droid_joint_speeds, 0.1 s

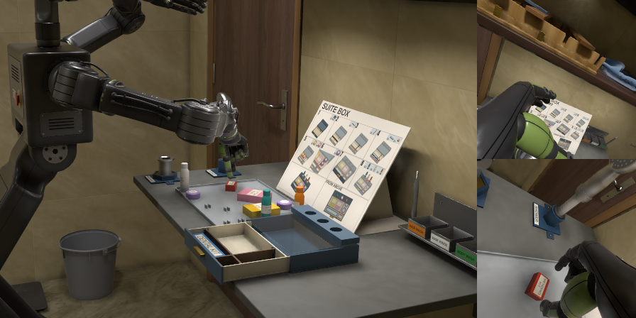R joints 73 46 -86 104 65 -48 5, 513 -118 62, 14 -8 -99, 57 82 1, 33, tips 15 13 124, 15 80 125, 7 44 74, -10 40 66, -21 39 59. L joints 114 11 -56 114 58 -92 143, 369 -123 549, 29 -87 -39, -95 -31 -2, 96, tips 15 12 123, 21 -106 124, 4 -106 125, -13 -107 122, -28 -104 102. Torso joints 445. Camera -328 -1829 598, 44 86 -25, 89 -45 2

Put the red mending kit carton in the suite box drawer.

[-0.08, 0.03, 0.00, -0.01, -0.05, 0.10, -0.02, 0.65, 0.000, 0.000, 0.000, 0.000, 0.000, 0.000, 0.000, 0.000, 0.000, 0.000, 0.000, 0.000, 0.000, 0.000, 0.000, 0.00, 0.00, 0.00, 0.00, 0.00, 0.00, 0.00, 0.00, 0.000, 0.000, 0.000, 0.000, 0.000, 0.000, 0.000, 0.000, 0.000, 0.000, 0.000, 0.000, 0.000, 0.000, 0.000, 0.000]
